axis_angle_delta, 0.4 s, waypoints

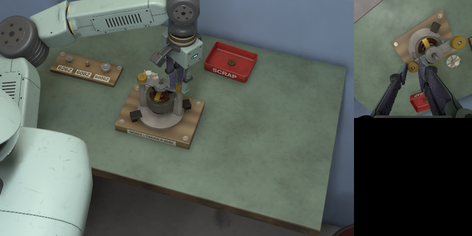R 619 -302 157, 0 -1 -100, 69 73 0, 23. Base. Camera -308 -344 1166, 63 3 -78, 8 -100 3

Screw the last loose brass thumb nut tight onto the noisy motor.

position: 0.1 0.0 0.0; rotation: 0.40 0.13 -0.91 1.2; gripper: 3.4
base: 0.0 0.0 0.0
